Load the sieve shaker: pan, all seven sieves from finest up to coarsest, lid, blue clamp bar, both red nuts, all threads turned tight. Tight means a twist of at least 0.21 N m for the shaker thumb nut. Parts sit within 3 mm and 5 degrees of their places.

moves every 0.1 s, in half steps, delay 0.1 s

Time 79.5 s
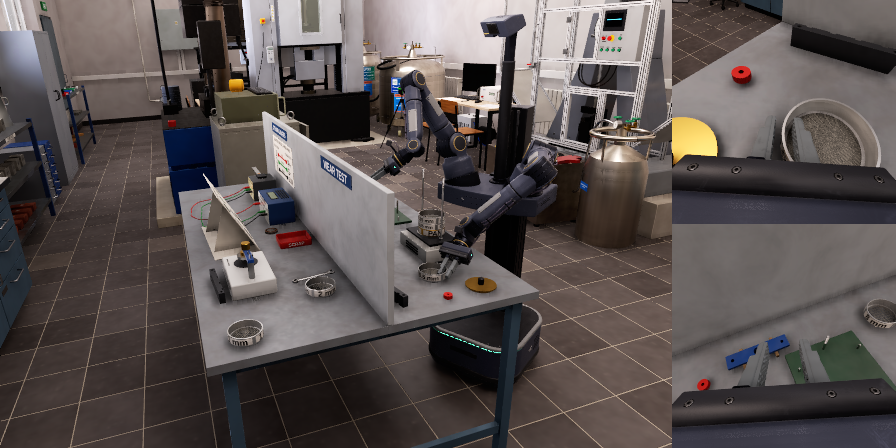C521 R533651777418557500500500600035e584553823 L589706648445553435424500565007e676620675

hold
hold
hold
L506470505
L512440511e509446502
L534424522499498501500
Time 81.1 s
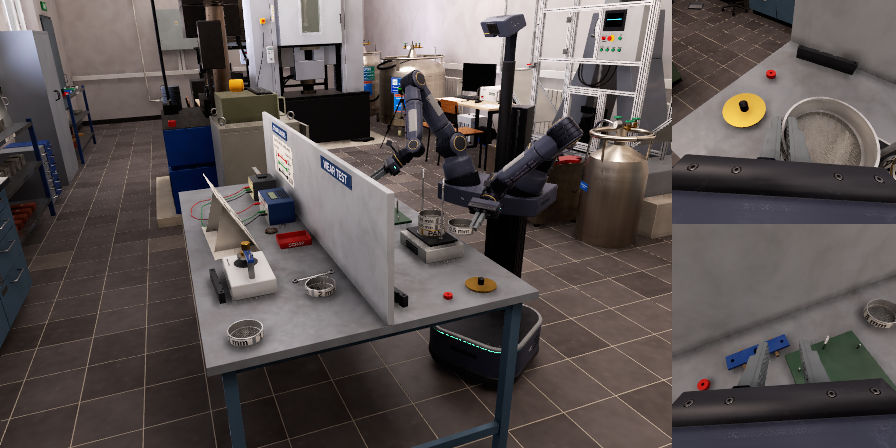C521 R533650777418557500500500600035e584553822 L622670681446553434422500563006e694584681

L506450599500504500500
L490454601500504500500
L476458596
L455472575500502500500
L436492545
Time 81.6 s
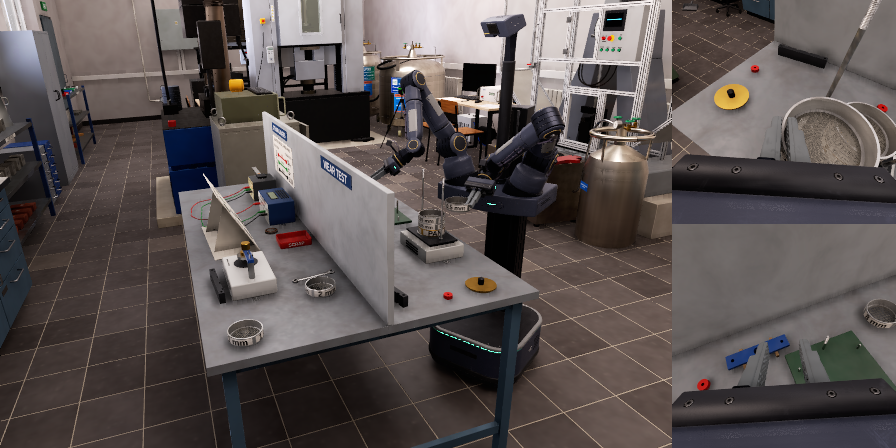C521 R533651777418557500500500600035e584554822 L620657706445553435424501565006e677578689

L417512517
L409524497500500503500
L424526486
L448522486
L474512493
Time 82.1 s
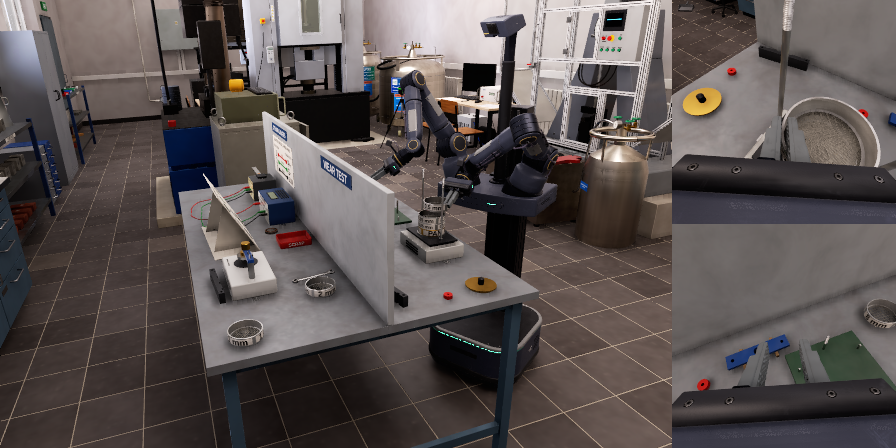C521 R533651777418558500500500600035e584553822 L599662708445552435424500565006e664586692

hold
hold
hold
L504508501
L504516504501498499500
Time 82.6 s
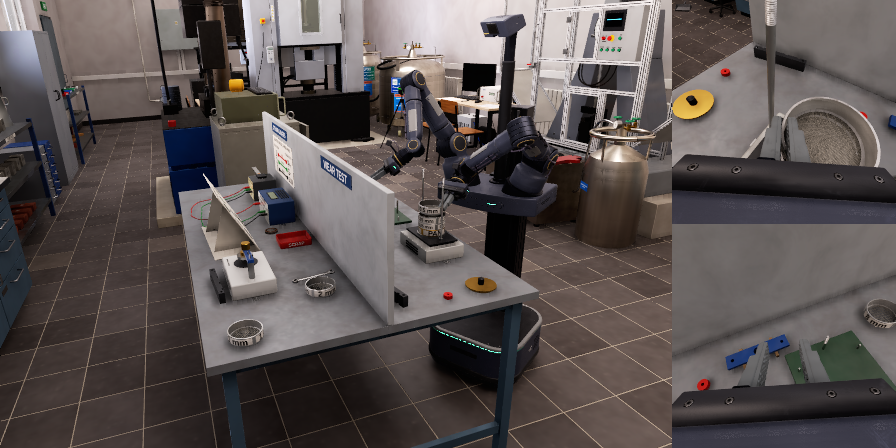C521 R533651777418557500500500600035e584553823 L597664707444552436424500565006e663587691

L503518503
L503514500500500500512
L503508500
hold
hold
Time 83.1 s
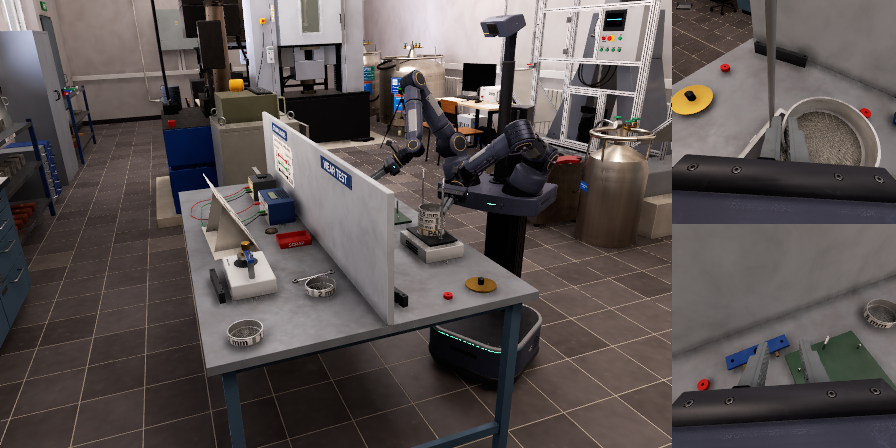C521 R533651777418557500500500600035e584553822 L597667708445553435424500565018e661590691

hold
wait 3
R511516494e477516490 L503474500
R523536486500498500500e457528473 L507452498500500500517
R533558478500496500500 L527458484503504500500
R538566472499494501500 L548480468506508500500
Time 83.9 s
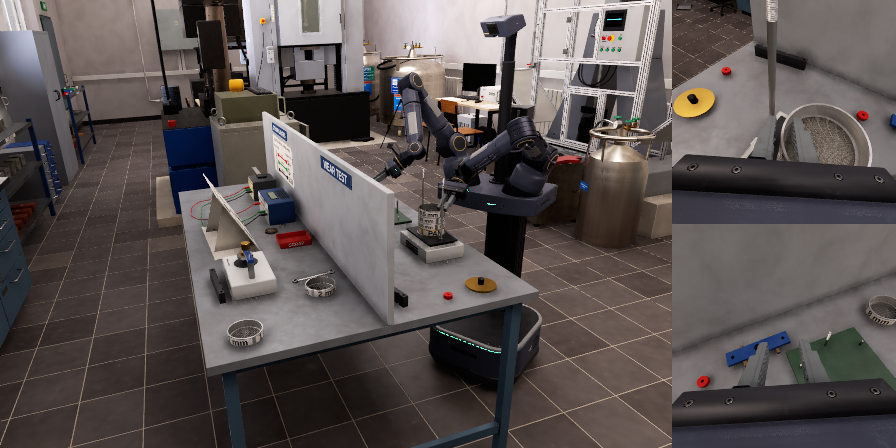C521 R536656775418558500499500600035e576559817 L598661707445553436424500565018e668584691

R542574471500494500500 L559502443506510500500
R544576472500494500500 L559518424506512500500
R541570475500494500500 L549526409504508498500
R538566475500494500500 L538526400501504496500
R530554481500496500500 L532522398
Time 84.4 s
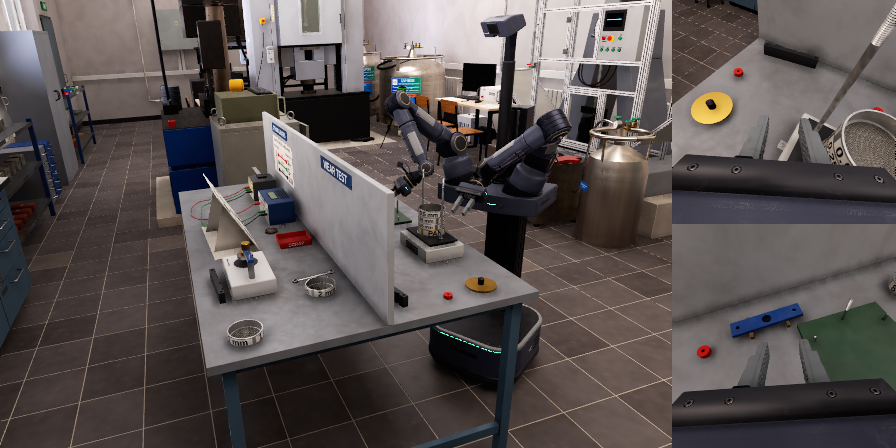C521 R546676767418557495494500600035e562579797 L612664688440557443430498571035e694580683

R523538486 L530516401499500499500
R512518492500498500500 L527512419499498499500
L520506445499498499500
L513502471
L505500491
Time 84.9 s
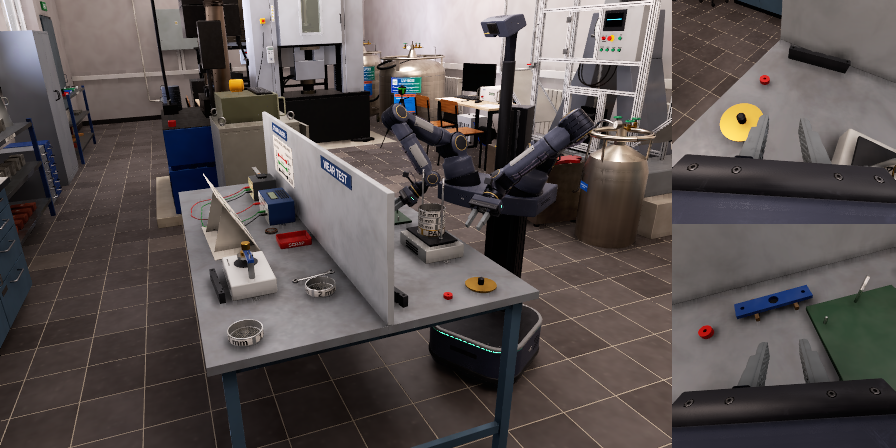C521 R550683764418557493492500600035e560585791 L618668667442557442430500571035e706581681

hold
hold
hold
hold
L499498504
hold
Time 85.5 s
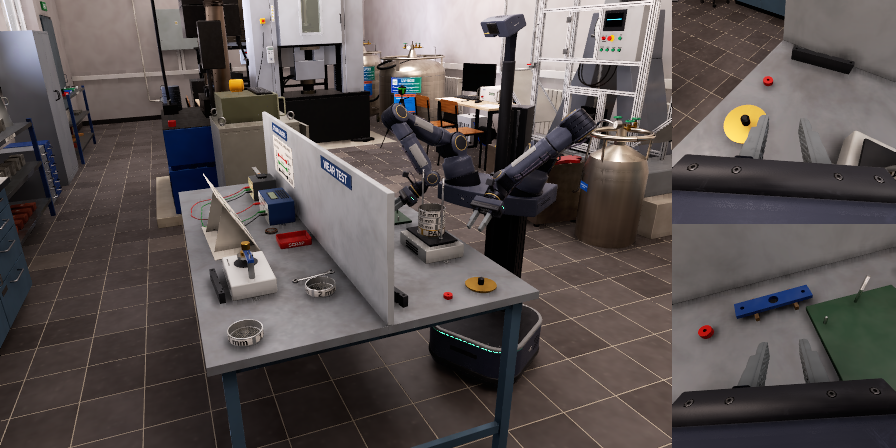C521 R550683764418558493492500600035e560585791 L618668666442557442430500571035e706581681

hold
hold
B499501499
B497505497
L501498501 B493510495
R504498501 B489516492
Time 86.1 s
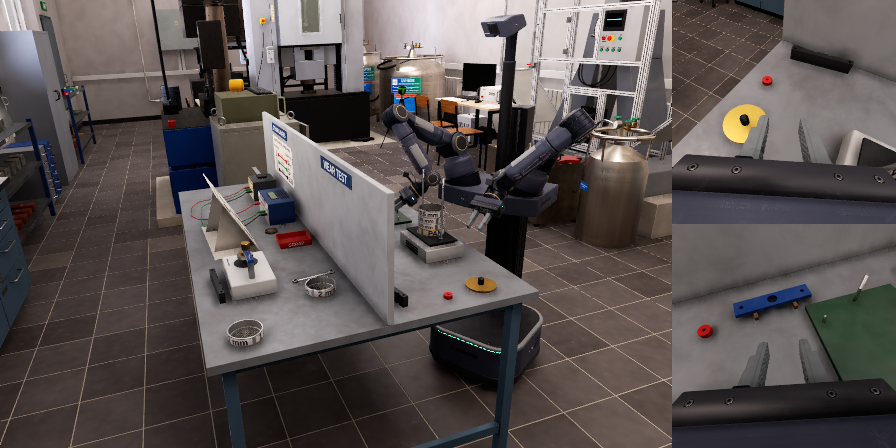C521 R552683765419558494492500600035e563585792 L619668667441558443430500572035e708581681

B486522489
B483528485
B480532483
B477536481
B474541479
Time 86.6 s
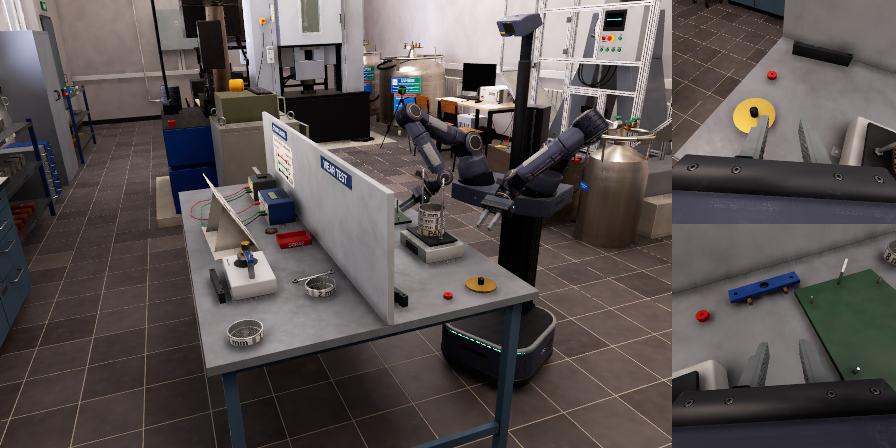C521 R569683769418558499498500600035e581585795 L630668668438557446434500575035e719581677

B471546476
B469549475
B467553472
B466555471
B465557470
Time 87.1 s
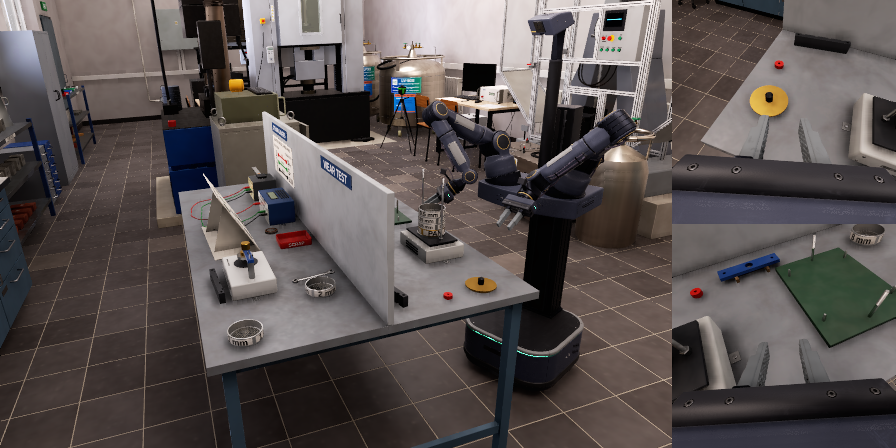C521 R598683775418558507508500600035e613585800 L650668668433557453442500582035e739581668

B463559470
B462561468
B462561468
B462563468
B461563468
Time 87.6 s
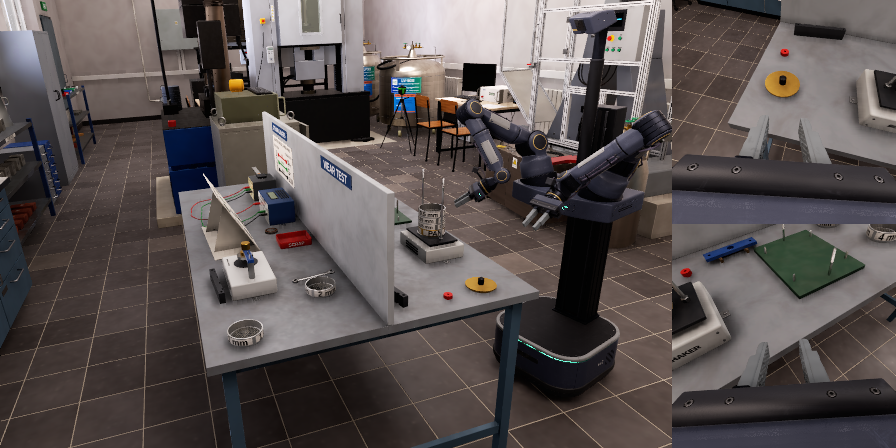C521 R634683778420558516520500598035e651585801 L672668665428557461452500588035e761581654

B461563467
B463561468
B464559470
B465555471
B467553472
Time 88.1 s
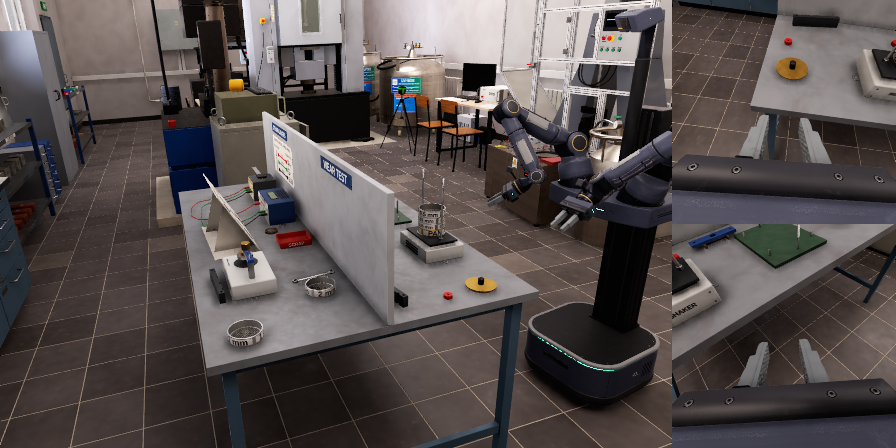C521 R670683776422557526531500595035e689585797 L694668659424557470463500593035e781581639

B469551473
B471547476
B473542478
B476537481
B479533483
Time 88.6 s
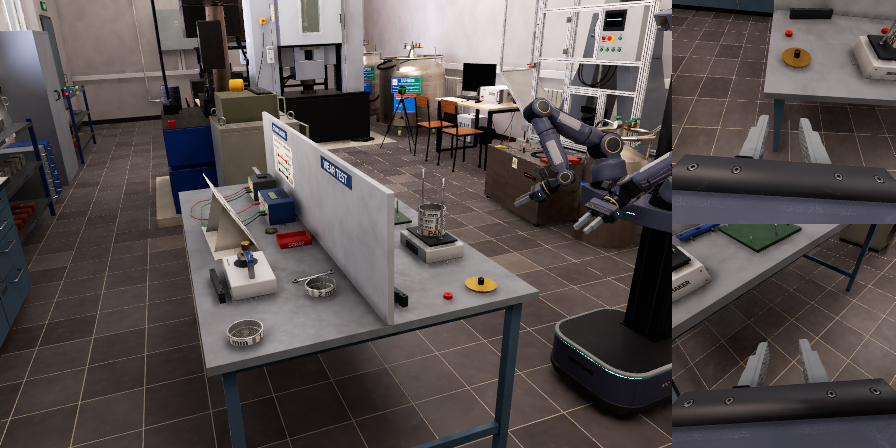C521 R697683772425557533540500592035e718585791 L711668654422557477471500596035e795581625

B483527486
B486522488
B489517491
B492511494
B496506496
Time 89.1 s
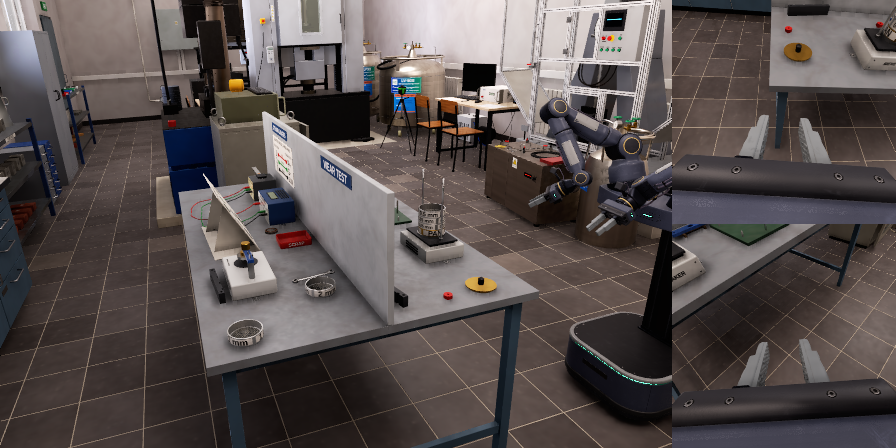C521 R709683769426557536543500590035e731585787 L718668651421557480475500597035e801581619

B499503499
B503503500
B505505500
B508508499
B511510499
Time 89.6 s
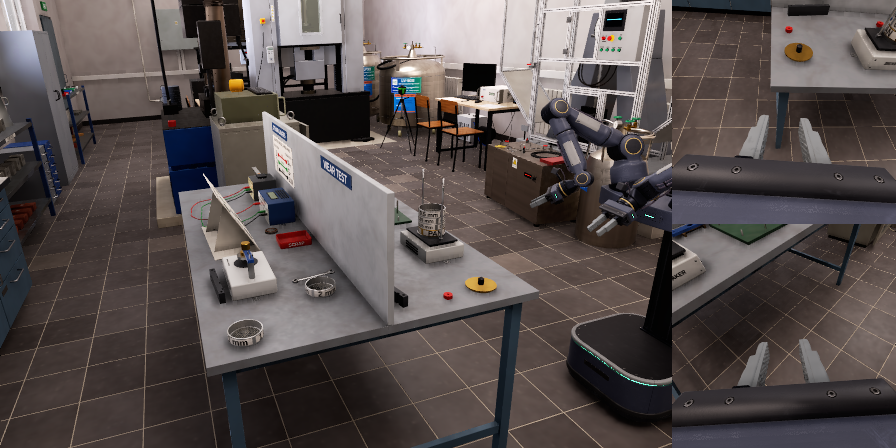C521 R708683767426558536543500590035e730585785 L717668648421557480476500597035e800581616

B514513498
B516516498
B519518498
B522521498
B523523497
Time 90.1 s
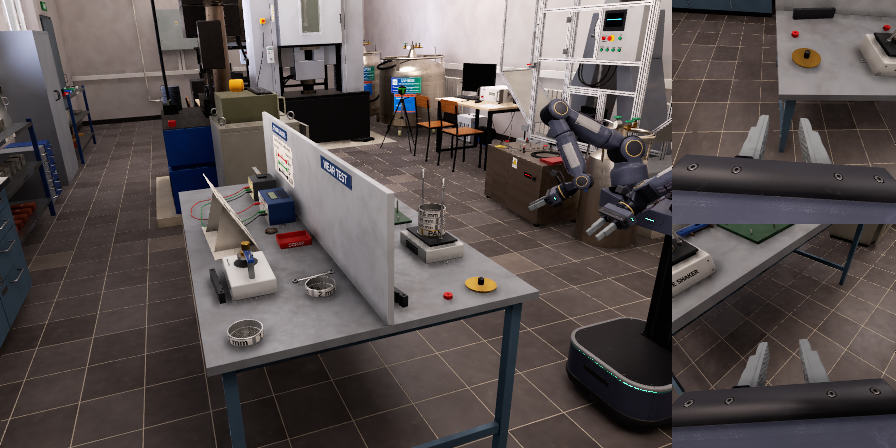C521 R702683756427558536544500590035e725585774 L710668638420557481476500597035e793581605

B526525497
B529528497
B531530497
B533532496
B536534496
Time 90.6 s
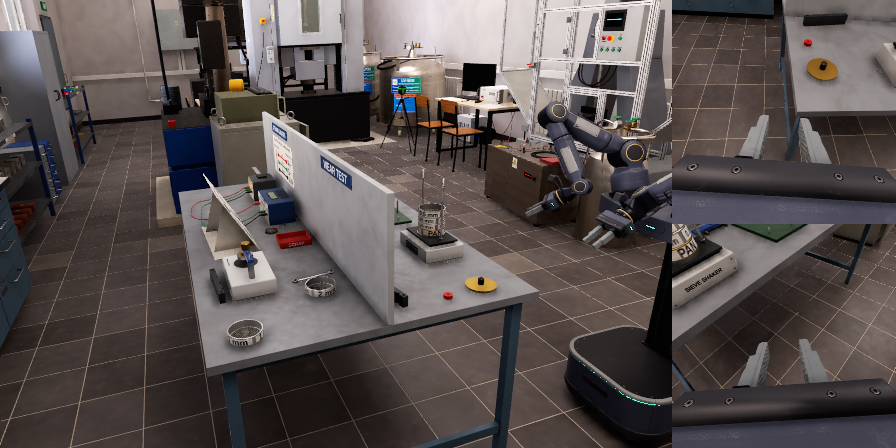C521 R693683738427558537545500589035e715585756 L699668619420557482477500597035e782581586

B538537496
B540539496
B542541495
B543541495
B545544495
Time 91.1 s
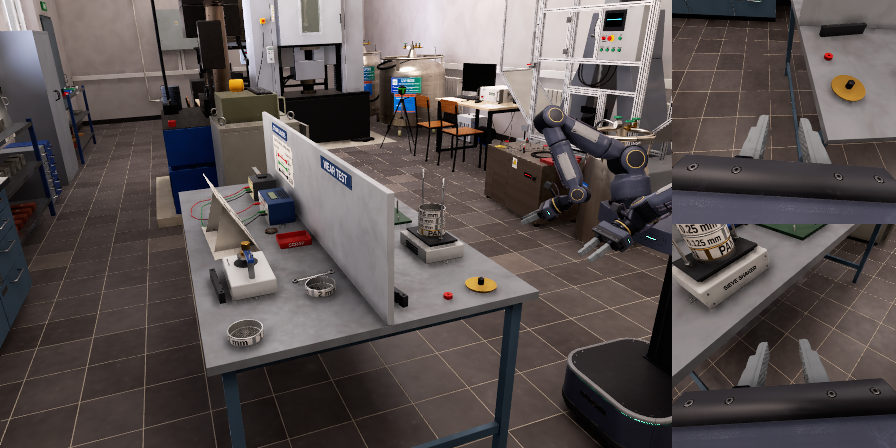C521 R679683714428557538547500588035e702585730 L683668594420557483479500598035e765581559

B546544495
B548546494
B549547494
B550549495
B551549495
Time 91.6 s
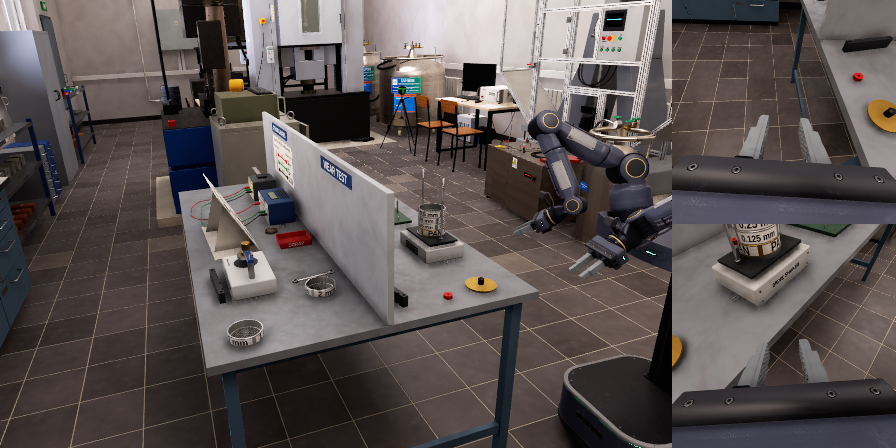C521 R662683684429558540549500587035e685585701 L664669565420557485481500598035e745581528

B553551494
B553551494
B553552494
B554552494
B554552494
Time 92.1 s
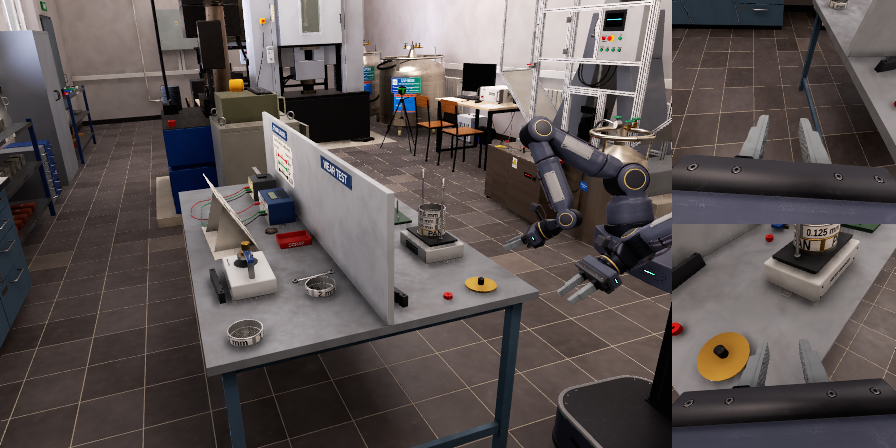C521 R642683652430557542551500586035e666585668 L642668533419557486483500599035e722581494

B555552494
B554552494
B556554494
B555553494
B555553494
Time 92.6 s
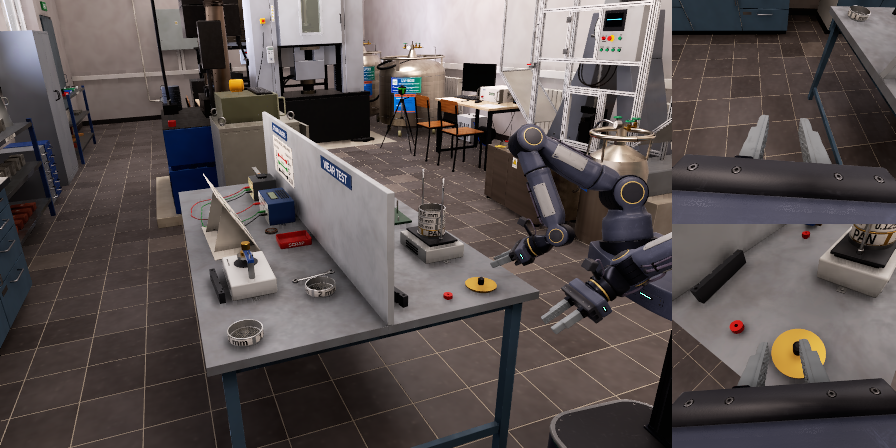C521 R621683619430557543553500585035e646585635 L618668500419557488486500599035e697581460

B553551494
B553551494
B552550494
B552550494
B551549494
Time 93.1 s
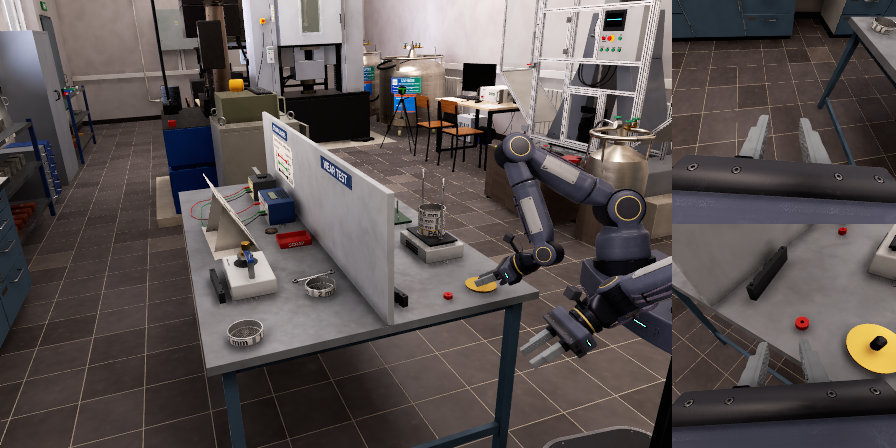C521 R601683589431557545555500584035e625585604 L595668470419557490488500599035e673581427

B549547495
B549547495
B546545495
B546545495
B544542495
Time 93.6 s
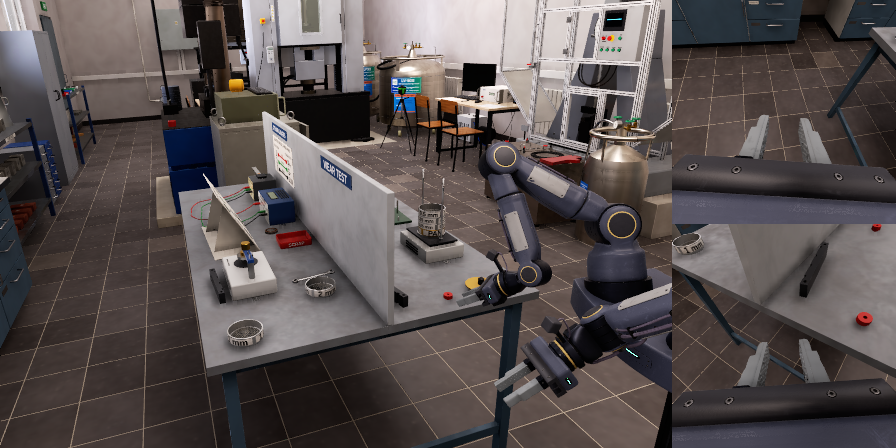C521 R581683561432557546556500583035e606585576 L573668442419557492490500599035e651581399

B542540495
B539538496
B538538496
B537536496
B535533496
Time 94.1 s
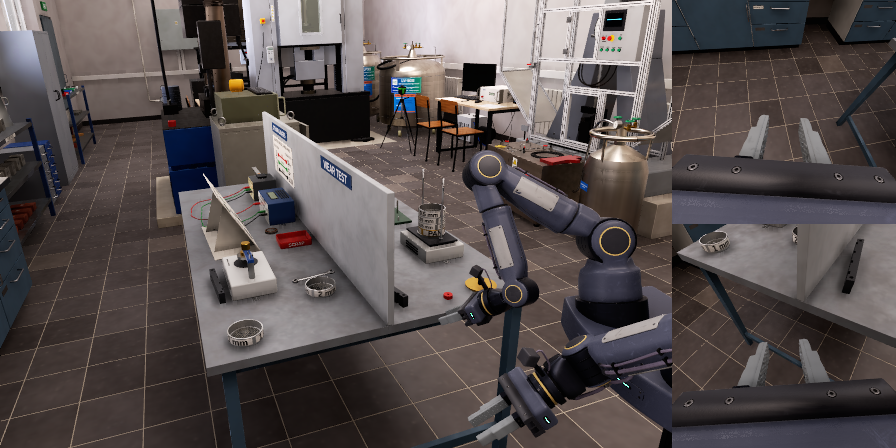C521 R565683539433557547557500582035e590585553 L555668420418557493492500600035e632581375

B532530496
B529528497
B526526497
B525524497
B522521498
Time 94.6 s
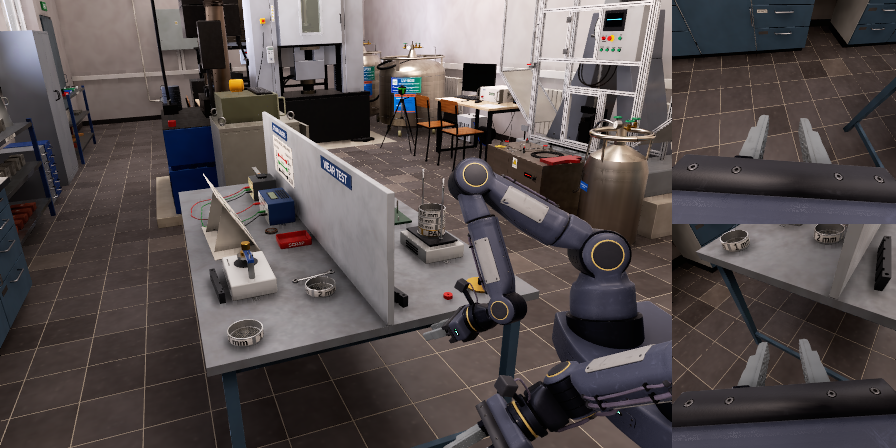C521 R553683523434557548559500581035e578585537 L541668404418557494493500600035e617581358

B519518498
B516516498
B514514498
B512512499
B509508499
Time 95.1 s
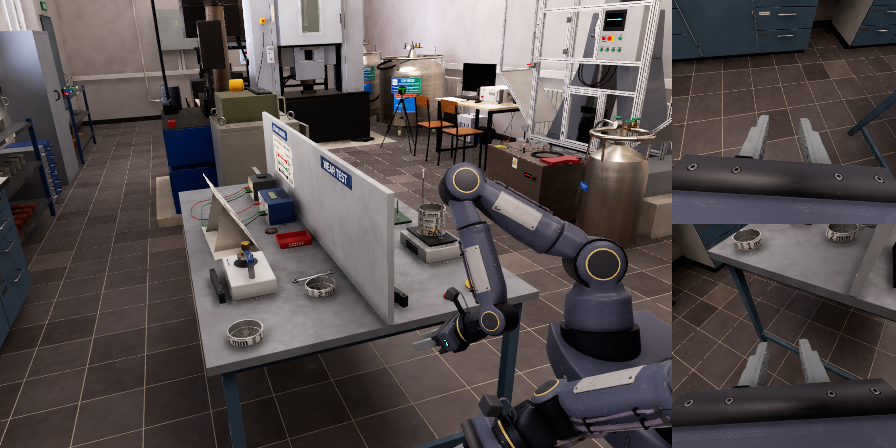C521 R546683514434557549559500581035e571585528 L533668395418557495493500600035e610581349

B505505499
B503503500
hold
hold
hold
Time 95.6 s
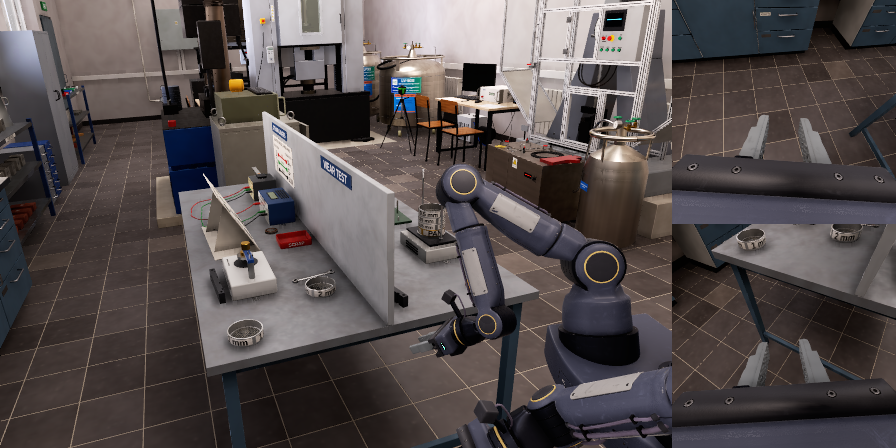C521 R545683512434557548559500581035e570585526 L532668394418557495493500600035e608581347

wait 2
B501500499
B506501496
B513503491
B519504486
B525505481
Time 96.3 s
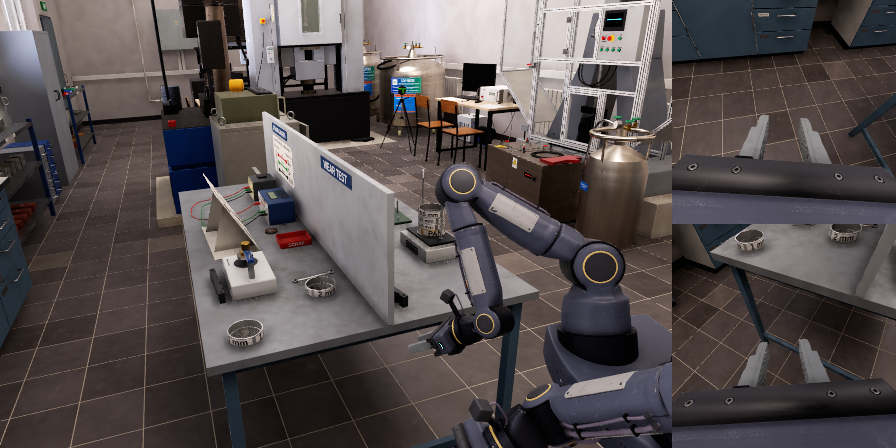C521 R543683513435557550561500580035e567585527 L528668395418557496495500600035e601581347

B532506476
B538507472
B544508468
B548508465
B553509461
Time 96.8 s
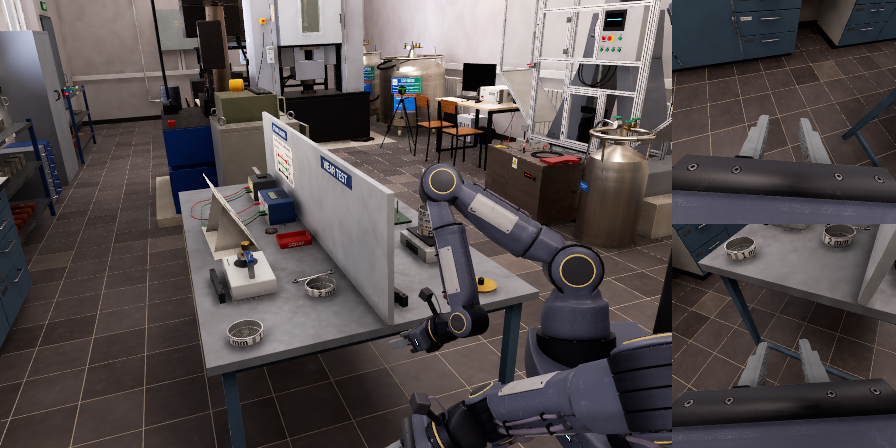C521 R530683519440558556568500573035e555585530 L503668403418557505506500600035e569581348

B557510457
B560510455
B564510453
B568511450
B569512449
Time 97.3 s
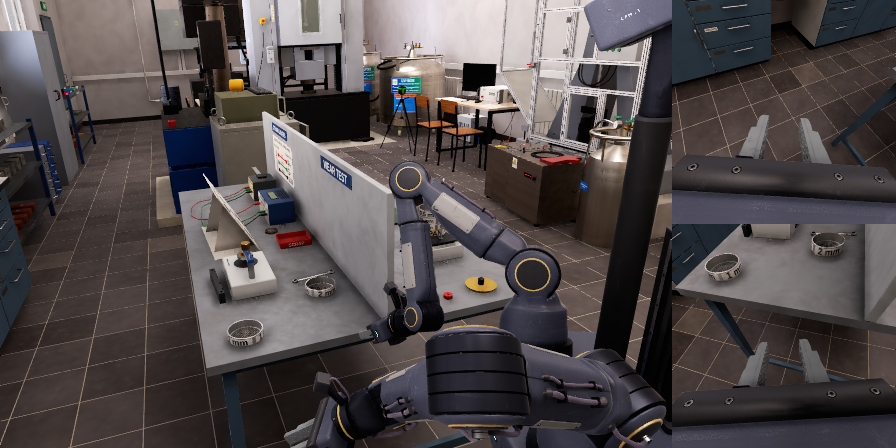C521 R511683532451557565580500560035e537585539 L465668422420557518522500597035e519581357

B571512448
B572511448
B573511446
B572511447
B571512447
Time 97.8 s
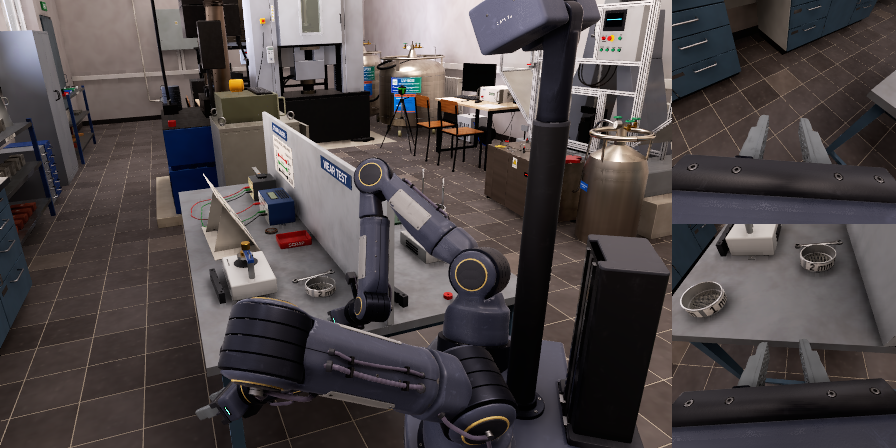C521 R491683550465557574590500543035e518585552 L424668452425557534541500591035e464581378

B568511450
B566511451
B563510453
B562510454
B556509459
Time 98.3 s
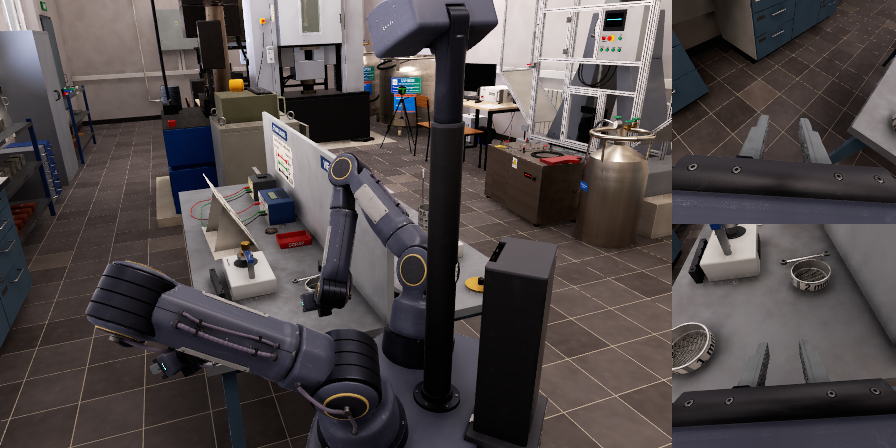C521 R477683571479558579597500526035e504585567 L392668487433557547558500582035e419581405

B553509461
B547509465
B543508468
B537507473
B531506477
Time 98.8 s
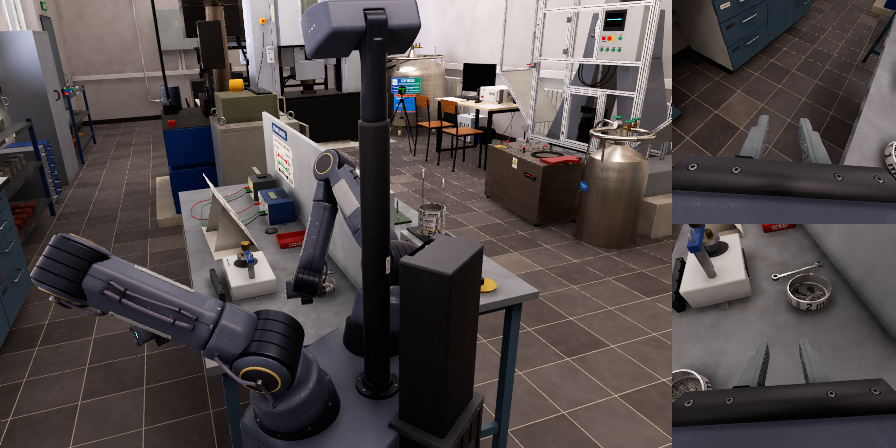C521 R469683587490557581599500512035e496585579 L374668515440557556568500573035e391581430

B524505482
B518503487
B511502492
hold
hold
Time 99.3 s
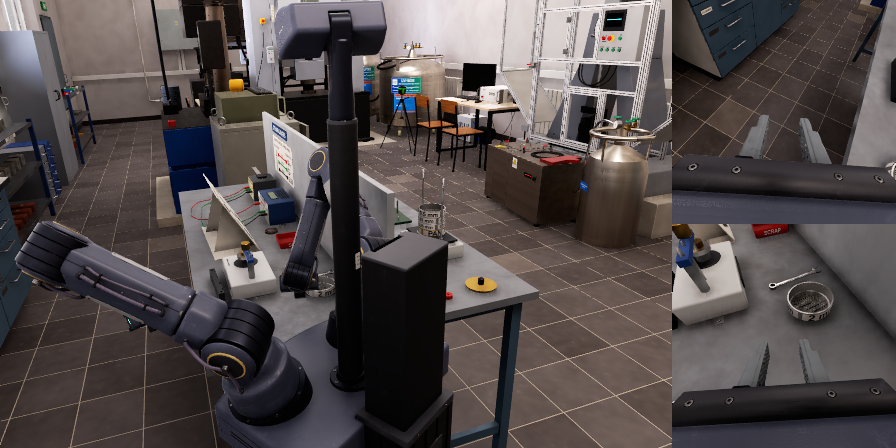C521 R466683594494558582600500507035e493585583 L368668527443557559572500570035e382581439

hold
hold
hold
L523508510500506500500
L549520523500512500500
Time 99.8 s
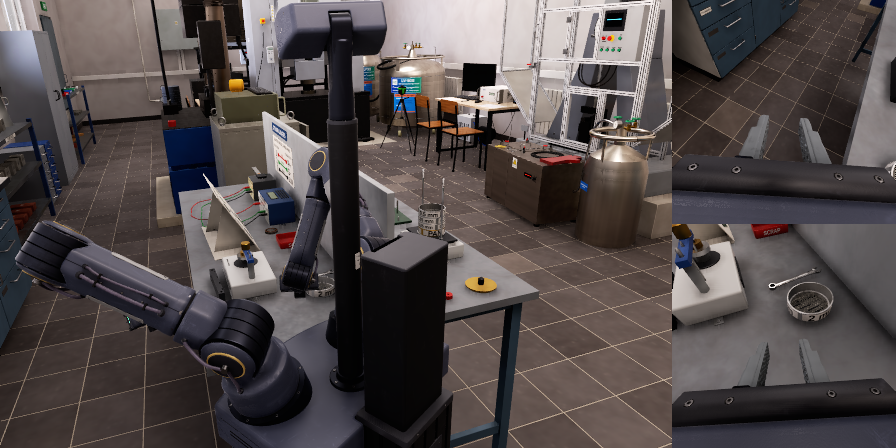C521 R466683594494557582600500507035e493585583 L368668527443557559572500569035e381581440

L569530534500516500500
L583536542500520500500
L590540546500522500500
L590540546500524500500
L589540545500524500500
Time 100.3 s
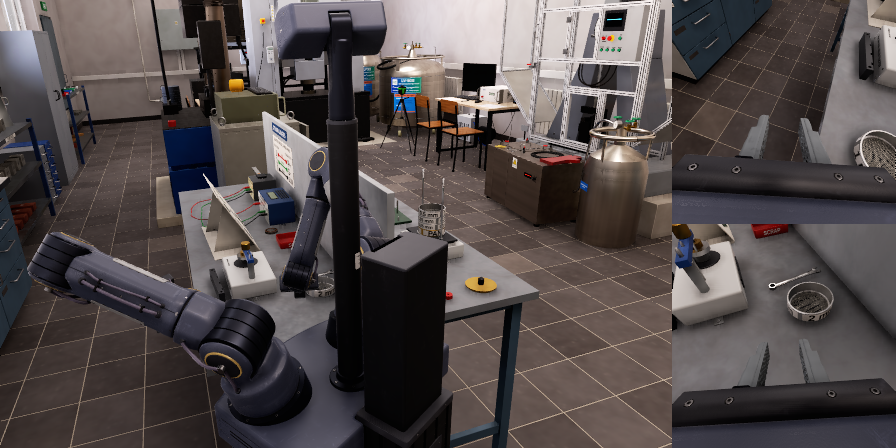C521 R466683594494558582600500507035e493585583 L389678538455558568583500556035e377594455

L590540543500522500500
L589538542500522500500
L586538542500522500500
L570530533500518500500
L548520521500512500500
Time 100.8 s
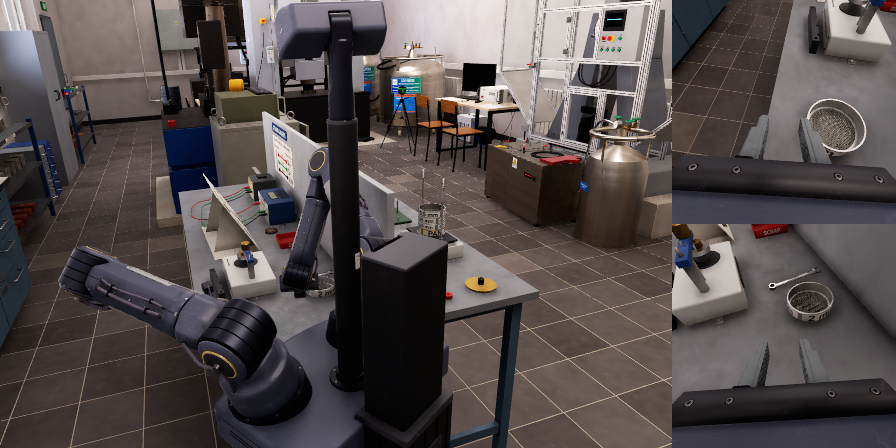C521 R466683594494558582600500507035e493585583 L412689550469558576593500537035e379608472

L526510510
hold
hold
hold
hold
hold
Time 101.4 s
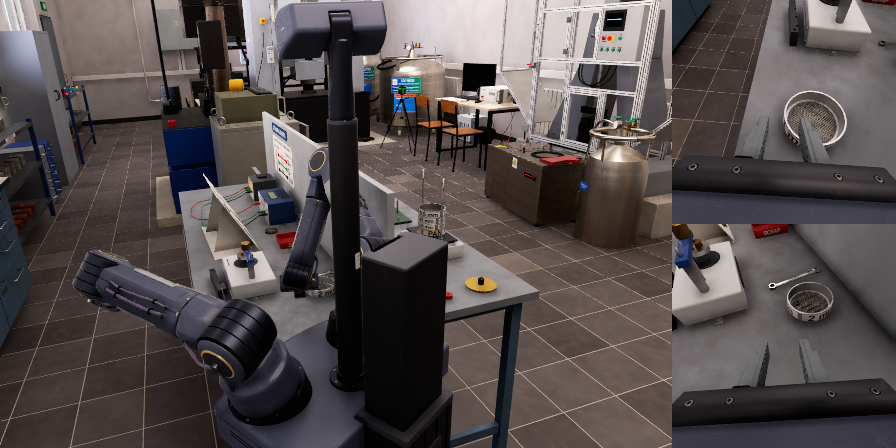C521 R466683594494558582600500507035e493585583 L417691552472558577594500534035e379610475

L497498497
hold
hold
hold
L497508519500502500500
L491516540e510506522
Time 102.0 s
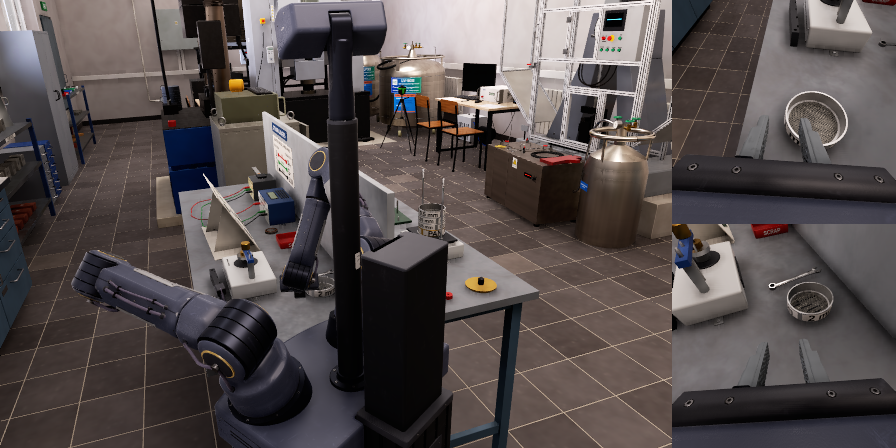C521 R466683594494558582600500507035e493585583 L416691552472558577594500534035e379610475

L487526553
L487532553
L491540543
L494544527
L498540511
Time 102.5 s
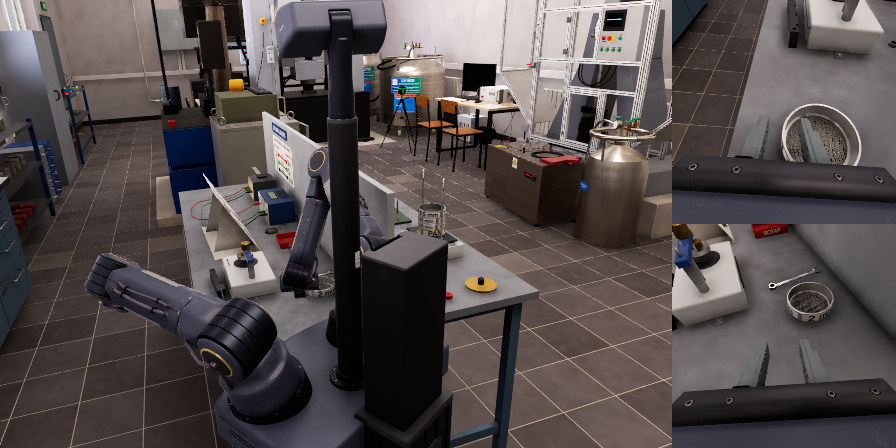C521 R466683594494558582600500507035e493585584 L413700565473558577594500533035e382618482

L499532501
L501516499
hold
hold
L501498499500500500465
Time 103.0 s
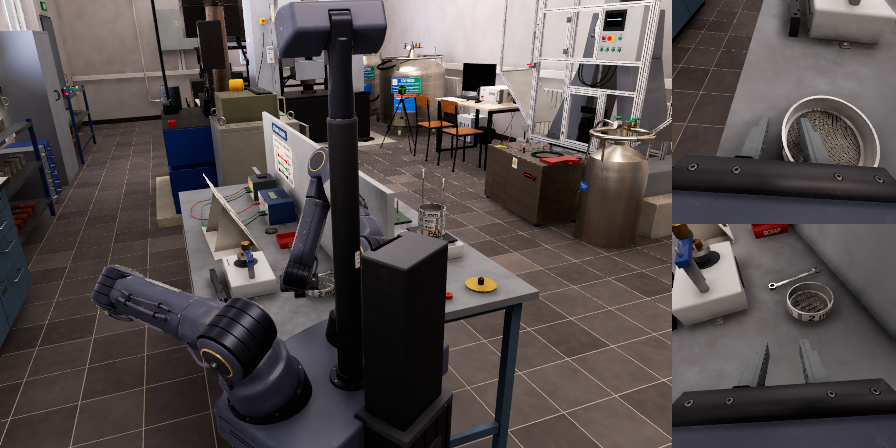C521 R466683594494558582600500507035e493585584 L412706566473558577594500533035e382622482

hold
hold
hold
hold
hold
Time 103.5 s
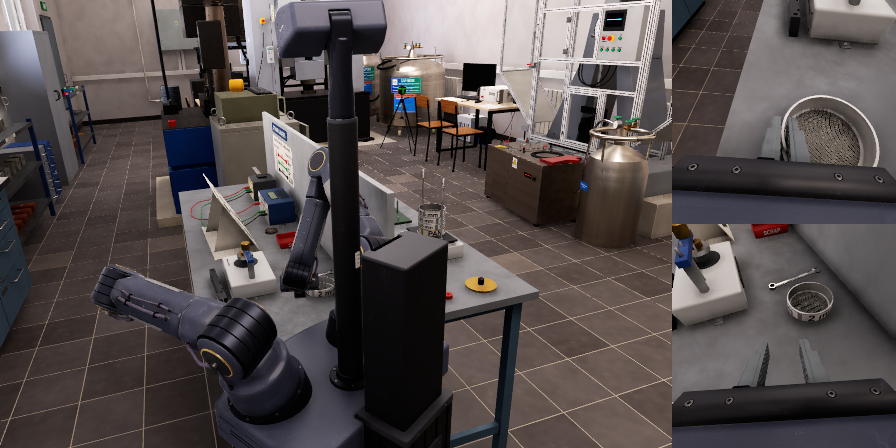C521 R466683594494558582600500507035e493585584 L412706566473558577594500533006e382622482

hold
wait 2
R503504521 L500476497
R503510545 L498450496501498499500
R504516571 L494424492501494499500
R502520585499498501500 L486412482500488500500
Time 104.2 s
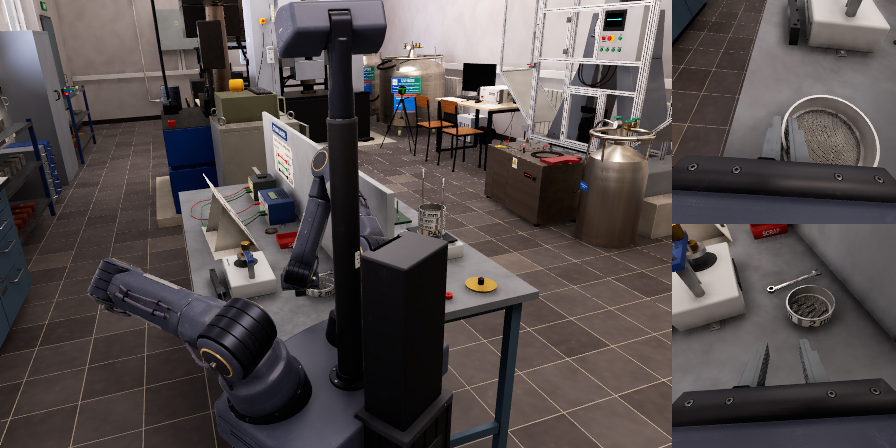C521 R467686603494558582600500507035e497585585 L412697566472558576594500535006e382614481

R504520589497498500500 L474408472500478500500e506416478
R503518583 L465412464500472500500
R504514565 L461418460500468500500
R503508548 L458416457500466500500
R500504521 L459418456500466500500
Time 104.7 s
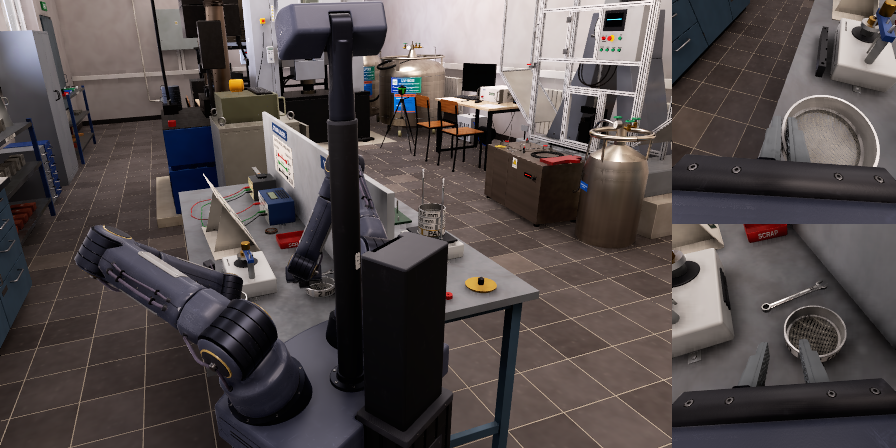C521 R467690623494559581600500508035e505586587 L403674557454558567582500557006e384593473

R500500506 L458416454500464500500
L459422456501466501500
L462426458501468501500
L471440466500476500500
L482456476500482500500
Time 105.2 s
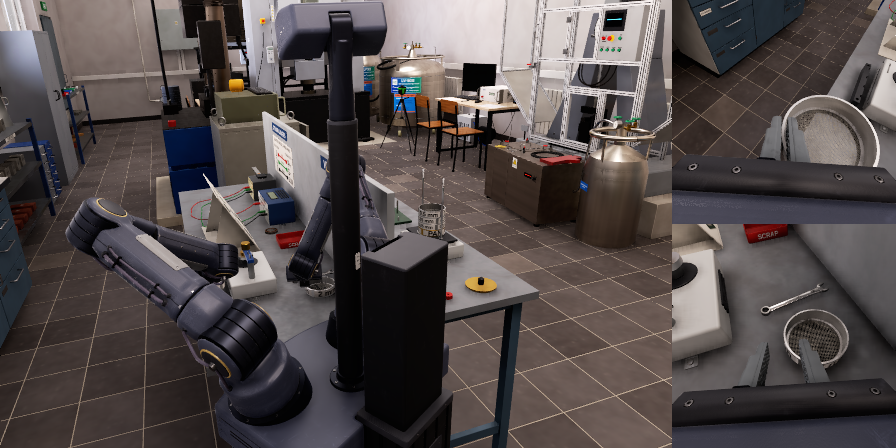C521 R467691624494559581600500508035e505586588 L393654546436558551562500578006e389578464

L491478486
L497492495
hold
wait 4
R501498496
hold
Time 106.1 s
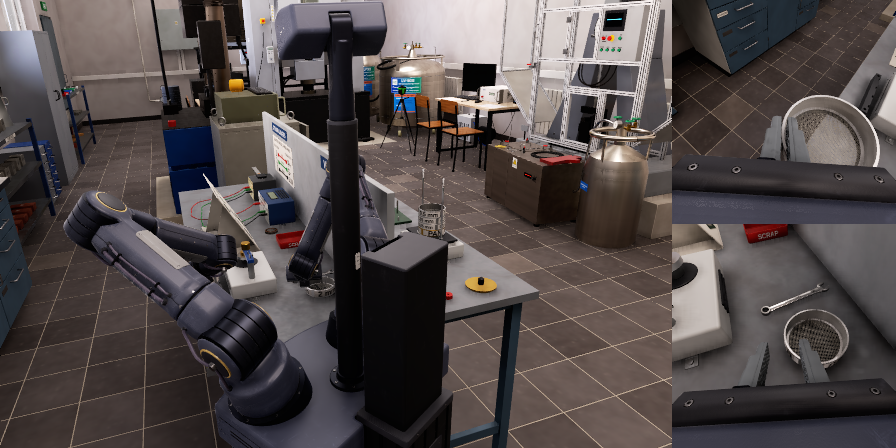C521 R467691624494559581600500508035e505586588 L391651544434558548559500581006e390576463

hold
hold
R500506521
R498516544
R497524554
